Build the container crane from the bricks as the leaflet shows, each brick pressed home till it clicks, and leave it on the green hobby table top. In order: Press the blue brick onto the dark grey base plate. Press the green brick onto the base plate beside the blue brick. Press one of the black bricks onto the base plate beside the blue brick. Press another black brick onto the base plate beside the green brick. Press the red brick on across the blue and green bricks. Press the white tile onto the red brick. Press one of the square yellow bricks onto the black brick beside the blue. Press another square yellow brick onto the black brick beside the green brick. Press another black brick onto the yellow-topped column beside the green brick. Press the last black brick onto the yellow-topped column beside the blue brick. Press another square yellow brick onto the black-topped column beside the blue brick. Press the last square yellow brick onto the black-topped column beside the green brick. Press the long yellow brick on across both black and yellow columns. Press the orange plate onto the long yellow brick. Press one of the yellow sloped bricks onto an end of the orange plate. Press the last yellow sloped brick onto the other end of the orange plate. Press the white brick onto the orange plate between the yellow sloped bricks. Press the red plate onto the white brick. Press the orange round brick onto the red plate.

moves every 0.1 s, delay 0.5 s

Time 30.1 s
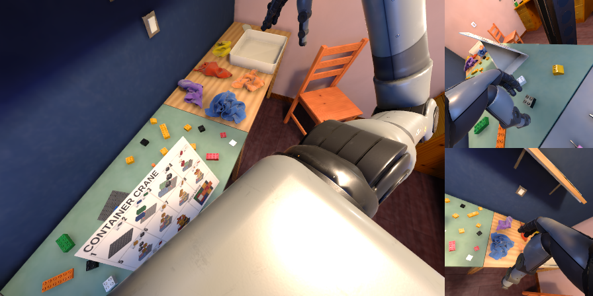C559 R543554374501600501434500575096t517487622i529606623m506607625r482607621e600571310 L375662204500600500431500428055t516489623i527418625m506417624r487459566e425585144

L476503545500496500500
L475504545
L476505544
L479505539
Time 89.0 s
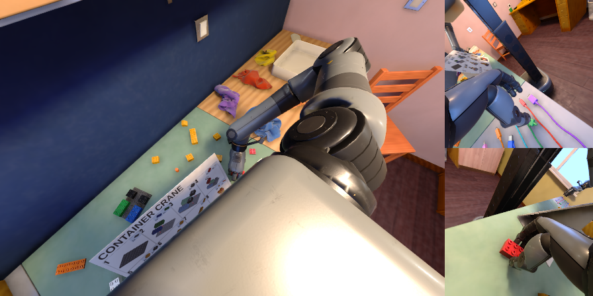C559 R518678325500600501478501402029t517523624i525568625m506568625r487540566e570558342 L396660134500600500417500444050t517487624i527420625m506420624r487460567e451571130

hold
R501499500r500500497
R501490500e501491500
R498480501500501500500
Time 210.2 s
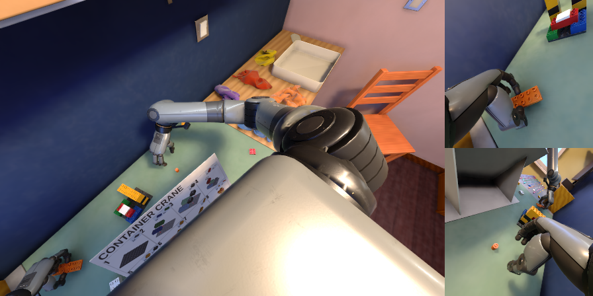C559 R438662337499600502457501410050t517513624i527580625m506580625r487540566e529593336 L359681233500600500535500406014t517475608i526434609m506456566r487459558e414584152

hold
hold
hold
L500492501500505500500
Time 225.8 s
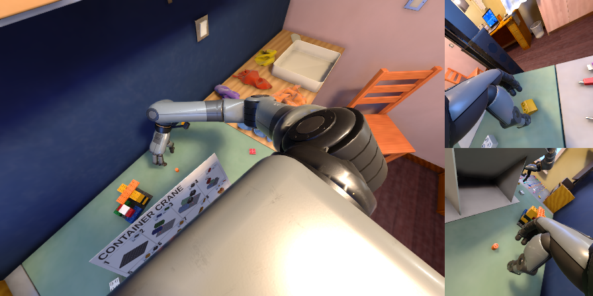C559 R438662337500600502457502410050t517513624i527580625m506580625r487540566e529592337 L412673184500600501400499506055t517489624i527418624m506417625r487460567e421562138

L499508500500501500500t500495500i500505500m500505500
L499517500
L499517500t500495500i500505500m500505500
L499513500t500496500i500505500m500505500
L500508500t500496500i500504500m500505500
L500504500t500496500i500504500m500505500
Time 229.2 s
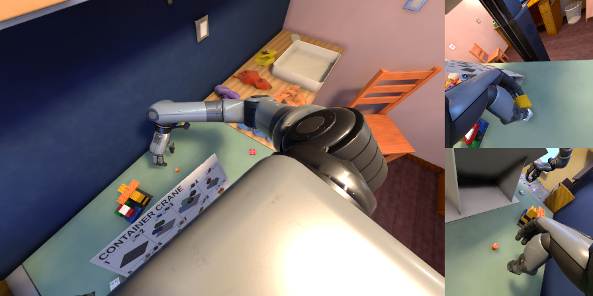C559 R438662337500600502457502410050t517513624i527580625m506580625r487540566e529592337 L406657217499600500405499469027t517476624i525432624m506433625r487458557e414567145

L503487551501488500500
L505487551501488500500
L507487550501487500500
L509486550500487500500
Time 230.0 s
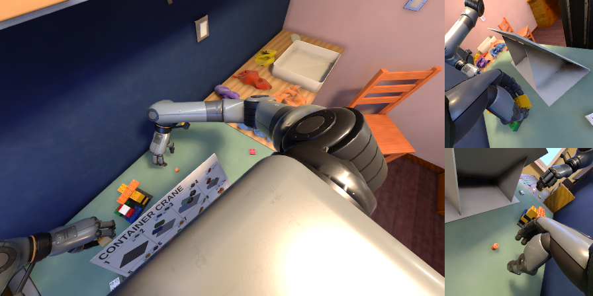C559 R438662337500600502457502410050t517513624i527580625m506580625r487540566e528592337 L406646261500600499423499437027t517476624i525432624m506433625r487458557e403586165

L510513528501488501500
L506521514500490501500
L502522503500492500500
L500519498
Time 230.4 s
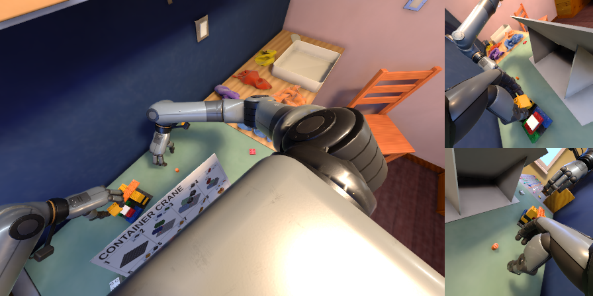C559 R438662337500600502457502410050t517513624i527580625m506580625r487540566e528592337 L411641282500600499436499423027t517476624i525432624m506433625r487458557e400594180

L499514498
L499509500
L500505500
hold
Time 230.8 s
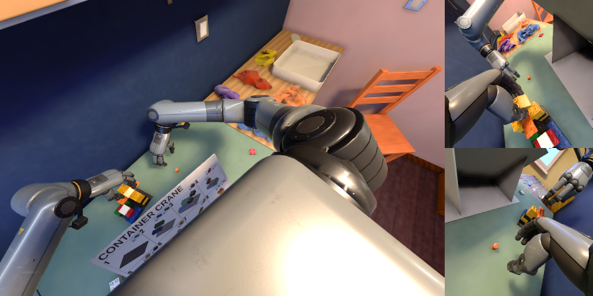C559 R438662337500600502457502410050t517513624i527580625m506580625r487540566e528592336 L415646293500600498449499414027t517476624i525432624m506433625r487458557e404600185

hold
L500500499
hold
hold
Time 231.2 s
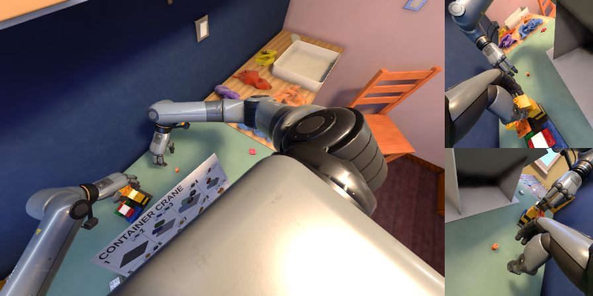C559 R438662337500600502457502410050t517513624i527580625m506580625r487540566e528592337 L415652293500600499451499413027t517476624i525432624m506433625r487458557e405601185

L501504500501499500500t500487497i500506499m500507498r500499500
L502507499t501478493i499511497m500512496
L502506499t502472490i499514496m500514494
L500503500m500515494
L499502501t503472491i499515496m500516494r500500499
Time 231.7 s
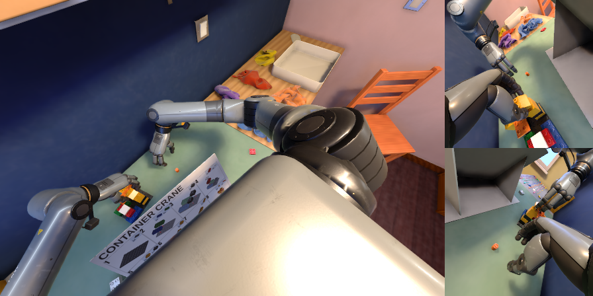C559 R438662337500600502457502410050t517513624i527580625m506580625r487540566e528592337 L415652293500600499451499413027t517476624i525432624m506433625r487458557e405601184

L499501501
L499502500
L500503500
hold
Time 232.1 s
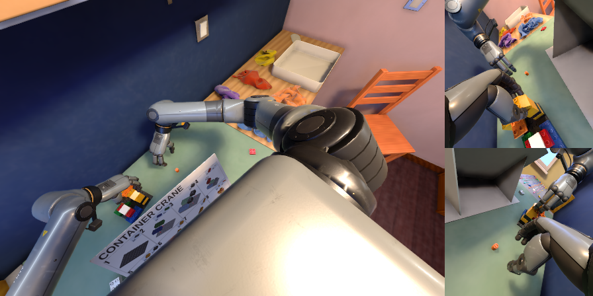C559 R438662337500600502457502410050t517513624i527580625m506580625r487540566e528592337 L415654292500600500452500412026t516475623i525432624m506433625r486457557e406602184

hold
hold
L500505499
L500509499
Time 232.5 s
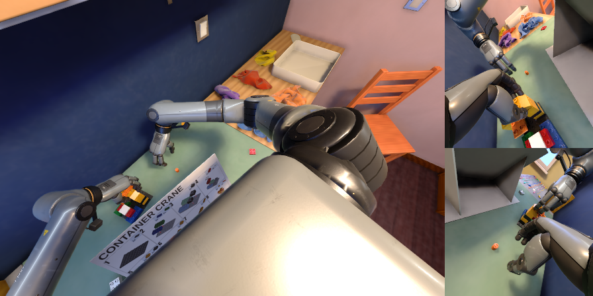C559 R438662337500600502457502410050t517513624i527580625m506580625r487540566e528592337 L415655293500600500452500412026t516475623i525433624m506433625r486457556e406602184

L500512499
L500512499
L499512499499500500500
L499511499
L499508499
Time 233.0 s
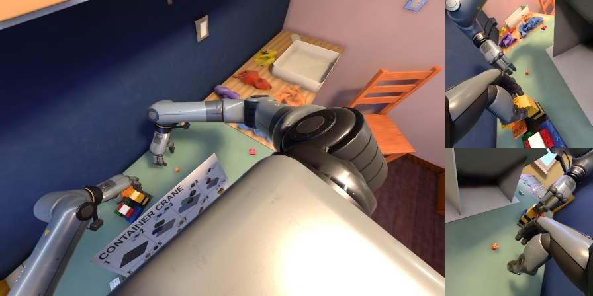C559 R438662337500600502457502410050t517513624i527580625m506580625r487540566e528592337 L415656293500600500452500412026t516475623i525433624m506434625r486457556e406602184

L499505499
L499503499
L499500499
hold
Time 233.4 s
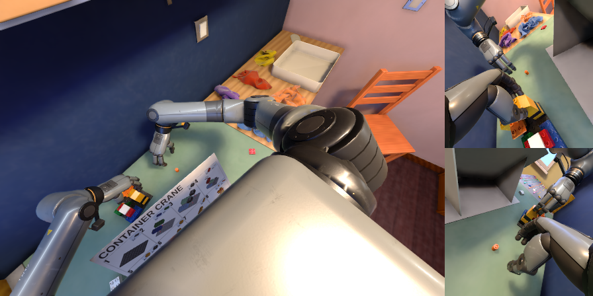C559 R438662337499600502457502410050t517513624i527580625m506580625r487540566e528592337 L414656294499600501452501412026t516476624i525434624m506435624r486457556e406602185

hold
R500498502500504500500t500498500i500503500m500503500 Lt503477493i499510497m500511496
R500498504500509500500 L500499500t501492499i500503499m500504499
R500498504499513500500 L500499499t500501500i500499500m500499500
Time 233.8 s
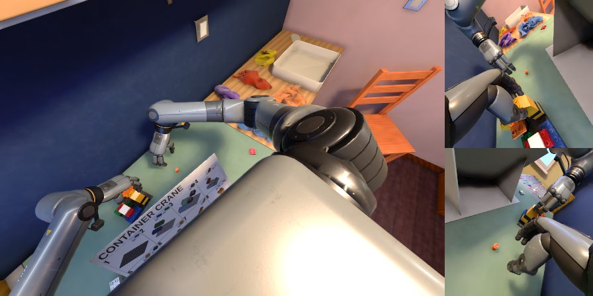C559 R438662337500600502457502410050t517513624i527580625m506580625r487540566e528592337 L415656293500600500452500412026t516476624i525433624m506434624r486457556e406602184

R500498504499516499500 L500498499t500501500i500499500m500499500
R501497506499517499500 L500494500t500501500i500498500m500498500
R501496507499518500500 L500489500t500502500i500498500m500498500
R501496507499518500500 L500485501t500505500i500495500m500494500r500501502
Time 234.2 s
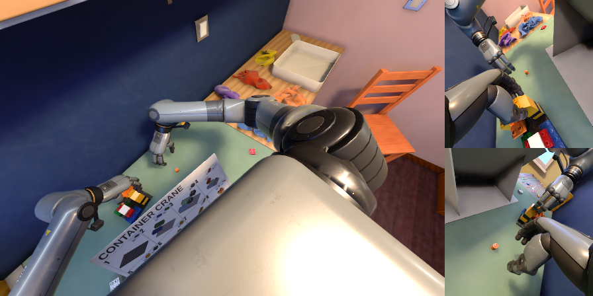C559 R438662338500600502452502412053t517512624i527582625m506582625r487540566e530592337 L415656293500600500452500412027t516476624i525433624m506434624r486457556e406602184

R501496508499517499500 L500482500t501509500i501490500m500489500r500501505
R501496509499517499500 L500477498t501507500i501491500r500503506
R501496510499518500500 L498473493m500494500r500502506
R502495509499517500500 L493482476r500501505e499489477
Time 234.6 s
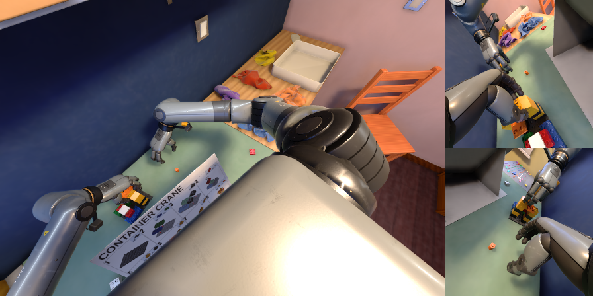C559 R439661340501600501431501427054t517512624i527583625m506582625r487540566e536593337 L415653292500600500452500412031t516479624i526431625m506431625r486457556e406601184

R502495510499517500500 L489494458
R502494511499517500500 L487504449r500500502
R501493511499517500500 L486509446
R501494512499517500500 L486512446t500499500
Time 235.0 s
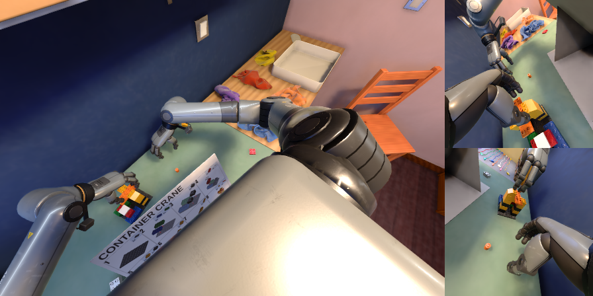C559 R439659344501600499415500448054t517512624i527583625m506582625r487540566e542593336 L414644291500600500452500412049t517487624i526421625m506421625r487460563e403598182

R501494513499518500500 L486512447
R502494514499518500500 L486512448
R502494514499517500500 L486512448e520473469
R502495514499517500500 L486513448
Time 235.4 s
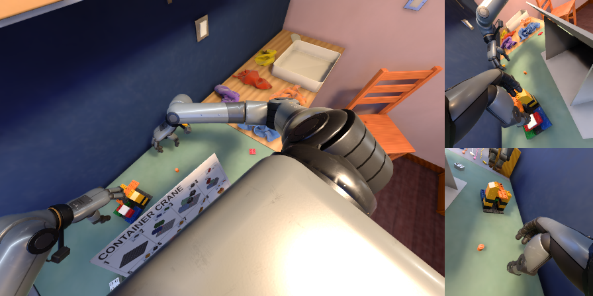C559 R440656349501600497404500472054t517512624i527583625m506582625r487540566e547593335 L409644272500600500452500412051t517487624i527420625m506420625r487460566e407589164

R502495513499517500500 L486515450
R502495513499517500500 L489520460
R501495514499517500500e503504497 L493524471
R501495515499518500500 L496524485
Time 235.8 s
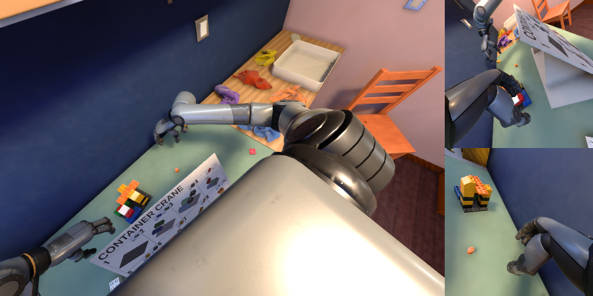C559 R440653355499600495400499498054t517512624i527583625m506582625r487540566e550595334 L403649249500600501452500412050t517486624i527420625m506420625r487460566e414576147

R502496514499518500500 L499521495
R502497514499517501500 L500512500
R502496515499517501500 L500504501500500501500
R502497514499517501500 L500500500
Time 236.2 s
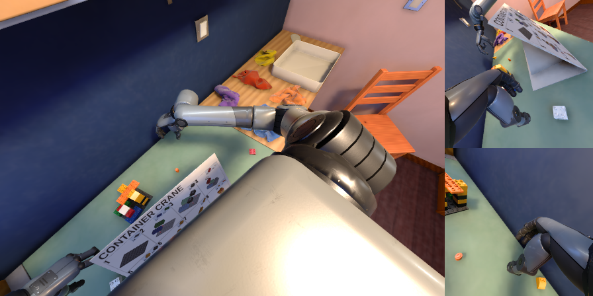C559 R441651361497600494403499524054t517512624i527583625m506582625r487540566e552596332 L398657231500600501452501412050t517486624i527420625m506420625r487460566e421571141

R502497514499517500500
R502497514499517500500
R501498515499518501500
R502499514499518501500
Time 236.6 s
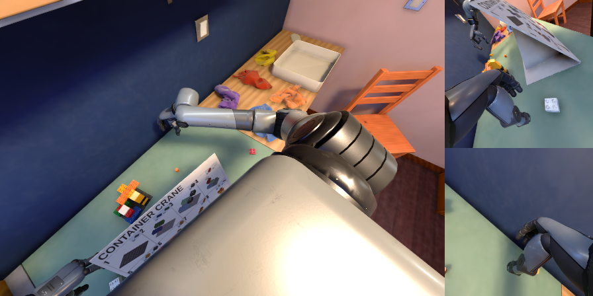C559 R442649367494600493413498549054t517512624i527583625m506582625r487540566e552599329 L398663230500600500452500412050t517486624i527420625m506420625r487460566e422574141

R502499514500517501500
R502499515500517501500
R502500515499517500500
R502500515499517501500
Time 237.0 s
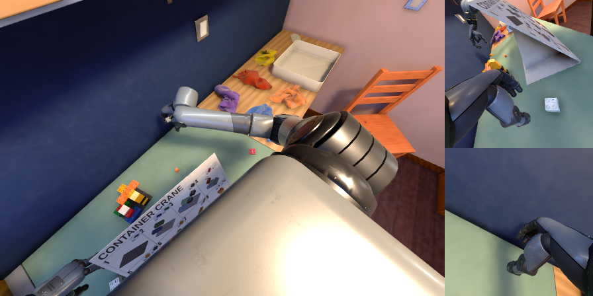C559 R442648373491599493429498570054t517512624i527583625m506582625r487540566e549603326 L398662230499600500452500412050t517486624i527420625m506420625r487460566e422574141

R501500514500517501500
R502501514500518501500
R502501515500518501500e487501499
R501501514500517501500
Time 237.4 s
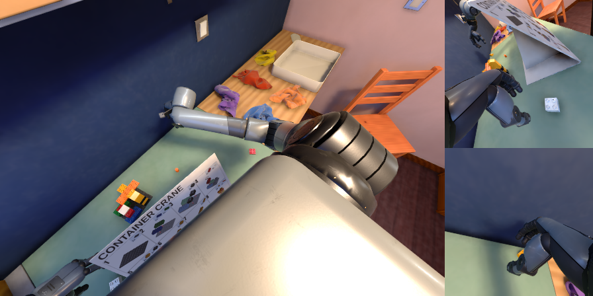C559 R443647379488599495449498586054t517512624i527583625m506582625r487540566e545606324 L398662230499600500452500412050t517486624i527420625m506420625r487460566e422574141

R501502514500517501500
R502503514500518501500
R502503514500517501500
R501504514500515501500
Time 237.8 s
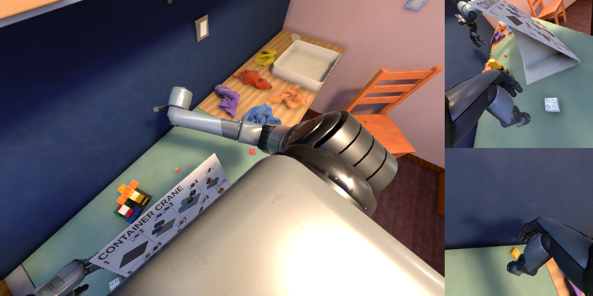C559 R444647386485599498474498597054t517512624i527583625m506582625r487540566e540608322 L398662230499600500452500412050t517486624i527420625m506420625r487460566e422574141

R501506515500513501500
R503513521500509500500
R503521525500505500500
R502531519
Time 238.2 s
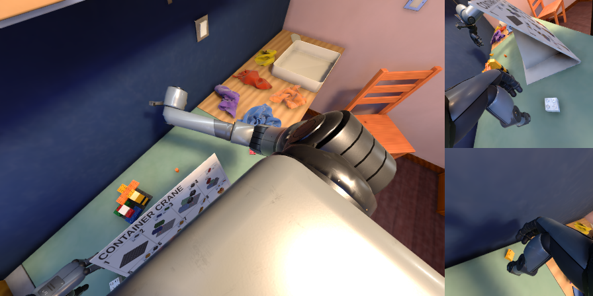C559 R444648392483598502500498600054t517512624i527583625m506582625r487540566e533608321 L398663230499600500452500412050t517486624i527420625m506420625r487460566e422574141

R501537509
R501533502
R501526500
R500520499
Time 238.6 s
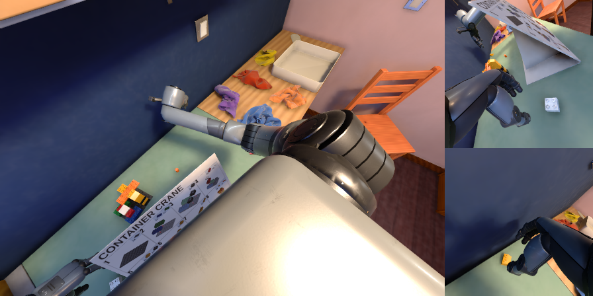C559 R445654401483598504514498599054t517512624i527583625m506582625r487540566e527606323 L398663230499600500452500412050t517486624i527420625m506420625r487460566e422574141

R500514500500501500500e496498501
R500509500
R500505500
hold
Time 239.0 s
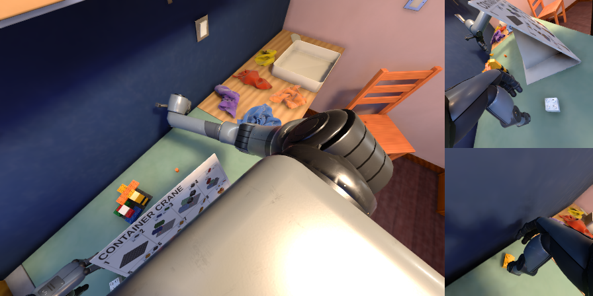C559 R445668403483598504514498599054t517512624i527583625m506582625r487540566e522606321 L398663230499600500452500412050t517486624i527420625m506420625r487460566e422574141

hold
hold
hold
hold
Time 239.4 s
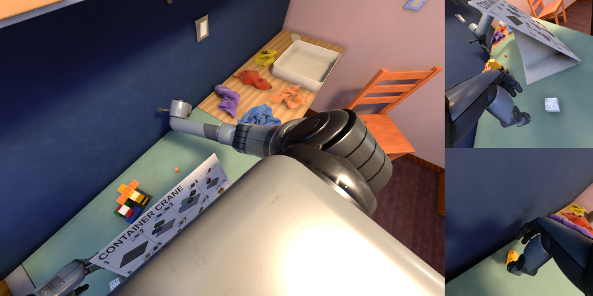C559 R445672403483598505515498599054t517512624i527583625m506582625r487540566e521606321 L398663230499600500452500412050t517486624i527420625m506420625r487460566e422574141

R501504500501493500500t500505500i500495500m500495500
R502508500501486500500
R503510500500483499500i500495500m500495500
R502509499500484499500t500504500i500495500m500494500
R501510499501490500500t500504500i500495500m500495500
R500511500t500504500i500495500m500494500
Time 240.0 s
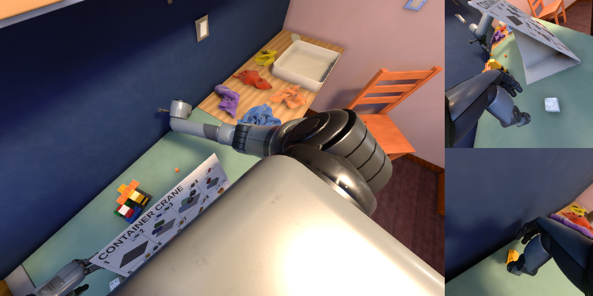C559 R445672403482598505514498599054t517512624i527582625m506582625r487540566e522606322 L398663230499600500452500412050t517486624i527420625m506420625r487460566e422574141

R499508500t500505500i500495500m500494500 L500500500
R499504500t500505500i500495500m500494500
Rt500505500i500495500m500494500
Rt500501500i500495500m500499500
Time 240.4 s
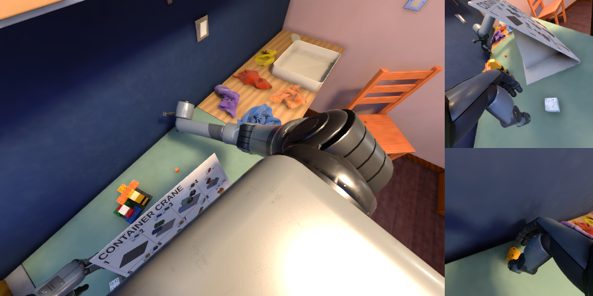C559 R446677403484599501490497599041t517518624i526575625m506575625r487540566e525606322 L398662230499600500452500412050t517486624i527420625m506420625r487460566e422574141

R501500500t500503499i500499500m500498499
Rt500507498i500499499m500497498
R500497500t501512497i500497499m500495498r500500497
R500493500t501513497i500495499m500494498
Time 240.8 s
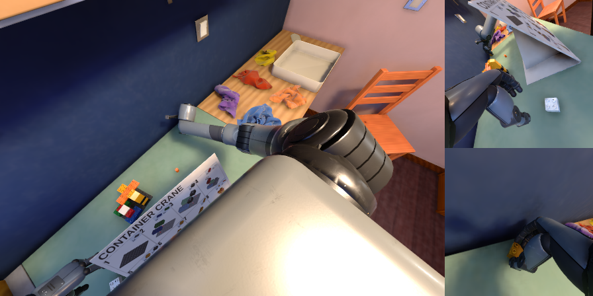C559 R446680403483599501489497599030t517522624i526569625m506568625r487540566e524606322 L398663230499600500452500412050t517486624i527420625m506420625r487460566e422574141

R500489500t501511498r500500497
R501488500r500500497
R500491500r500500497
hold
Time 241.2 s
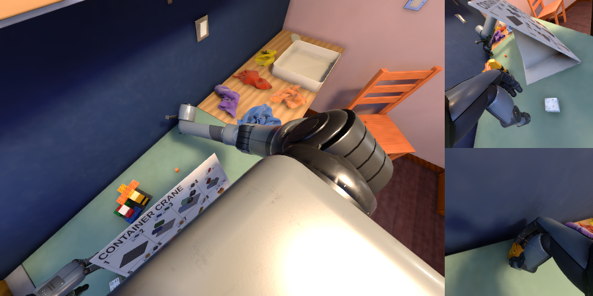C559 R446679403483599501489497599028t517523624i525568624m506567625r487540566e524606322 L398663230499600500452500412050t517486624i527420625m506420625r487460566e422574141

Rr500500497
R500500500
R500500499500499500500
R500499496500495500500r500501498
